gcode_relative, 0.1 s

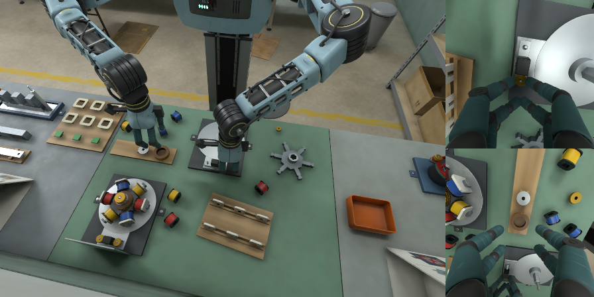R 508 -124 116, 0 0 -100, -98 -17 0, 48, tips 19 -32 131, 19 32 131, -19 32 131, -19 -32 131. L 520 108 41, 0 0 -100, -99 -13 0, 13, tips 18 15 131, 19 -14 131, -19 -4 128, -19 7 128. Base. Camera 839 146 647, -52 -9 -85, -19 98 0

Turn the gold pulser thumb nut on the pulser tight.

T1 G91 G1 X0.0 Y0.0 Z0.0 A0.0 B0.0 C0.0 S48.7
T2 G91 G1 X0.0 Y0.0 Z0.0 A0.0 B0.0 C0.0 S17.0
T2 M100 (thumb) -0.5 2.1 0.1
T2 M100 (index) 0.0 -2.9 0.2
T2 M100 (middle) 0.0 -2.0 0.2
T2 M100 (ring) 0.0 2.9 0.2
